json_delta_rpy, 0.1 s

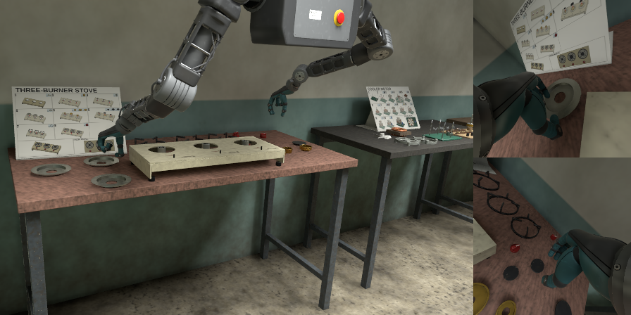R 479 -402 175, 0 0 -100, 99 17 0, 45, tips 15 17 124, 24 76 126, 6 77 126, -10 40 66. L 549 399 44, 11 6 -99, -85 -51 -12, 26, tips 16 -18 107, 16 -75 107, 6 -43 74, -10 -40 66. Base. Camera -907 965 490, 74 -61 -27, -62 -78 6

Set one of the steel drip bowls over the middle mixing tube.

{"right": {"grip": 0.46}, "left": {"position": {"x": 0.7, "y": -3.2, "z": -8.1}, "rotation": {"roll": 0.0, "pitch": 0.0, "yaw": 0.6}}}
